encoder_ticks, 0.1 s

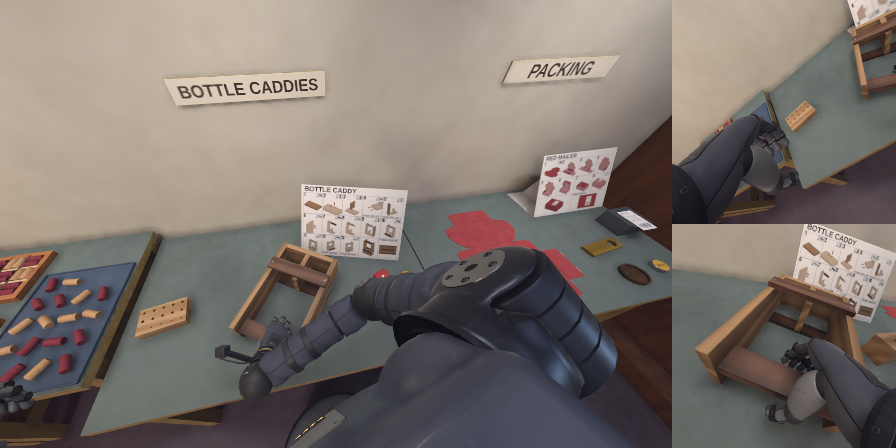R joints 29 10 -89 83 -9 -98 152, 416 -32 52, 36 13 -93, 47 -88 6, 67, tips 15 6 124, 21 88 125, 4 88 125, -13 88 121, -27 91 109. L joints 78 85 -95 114 81 -38 1, 470 359 313, 0 0 -100, -88 48 0, 38, tips 15 -20 125, 21 -74 125, 4 -73 125, -13 -74 121, -28 -76 109. Torso joints 902. Base. Head -40 47. Camera 111 -51 813, 52 -44 -73, -64 -76 0
2379,2162,1031,2993,1945,929,3778,67,15,6,124,21,88,125,4,88,125,-13,88,121,-27,91,109,2937,3019,967,3343,2973,1618,2064,38,15,-20,125,21,-74,125,4,-73,125,-13,-74,121,-28,-76,109,902,0,0,2048,1591,2583

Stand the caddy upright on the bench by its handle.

2379,2163,1031,2993,1945,928,3778,48,15,19,124,21,75,125,4,76,125,-13,75,121,-27,78,110,2937,3019,966,3342,2974,1618,2064,38,15,-20,125,21,-74,125,4,-73,125,-13,-74,121,-28,-76,109,902,0,0,2048,1591,2583
